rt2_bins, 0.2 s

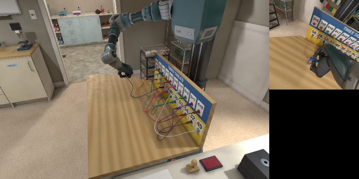R 343 -227 178, -5 -23 -97, -96 27 -1, 0, tips 18 35 106, 19 56 108, 6 45 63, -10 43 56, -22 42 51. Base. Camera 771 601 689, -43 -72 -55, -85 53 -4

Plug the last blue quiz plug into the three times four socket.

0 106 123 132 124 130 78 254 128 128 128 128 128 128 128 128 128 128 128 128 128 128 128 128 128 128
